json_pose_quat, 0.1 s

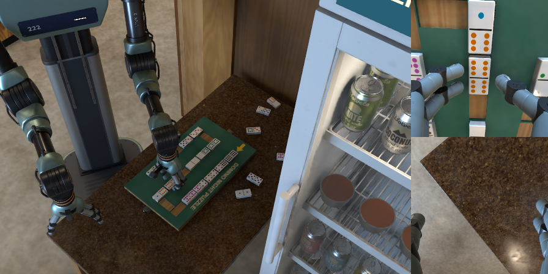R 580 -108 110, 0 0 -100, 0 100 0, 126, tips 0 -75 146, 12 74 147, -12 74 147. L 476 219 38, 0 2 -100, -87 -50 -1, 37, tips 0 28 145, 12 -26 146, -12 -27 147. Base. Camera 1368 40 1398, -59 20 -78, 32 95 0
{"right": {"position": [0.580, -0.108, 0.110], "rotation": [0.001, 0.000, -1.000, 0.000], "gripper": 0.126, "thumb": [0.000, -0.075, 0.146], "index": [0.012, 0.074, 0.147], "middle": [-0.012, 0.074, 0.147]}, "left": {"position": [0.476, 0.219, 0.038], "rotation": [0.008, -0.865, 0.502, 0.002], "gripper": 0.037, "thumb": [0.000, 0.028, 0.145], "index": [0.012, -0.026, 0.146], "middle": [-0.012, -0.027, 0.147]}, "base": [0.000, 0.000, 0.000]}

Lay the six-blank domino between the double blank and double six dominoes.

{"left": {"position": [0.473, 0.226, 0.052], "rotation": [0.008, -0.858, 0.513, 0.003], "thumb": [0.000, 0.027, 0.145]}}
